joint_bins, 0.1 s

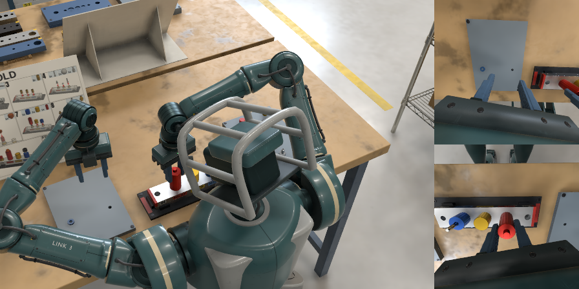R joints 133 8 -107 105 -49 72 72, 324 35 93, 0 0 -100, -22 98 0, 32. L joints 123 57 -94 112 115 -104 47, 378 242 145, 1 0 -100, -19 -98 0, 50. Torso joints 256. Base. Camera -505 400 1138, 60 -36 -72, -48 -87 3

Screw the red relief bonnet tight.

135 125 121 128 136 123 165 0 128 128 128 128 128 128 128 117 128 128 128 128
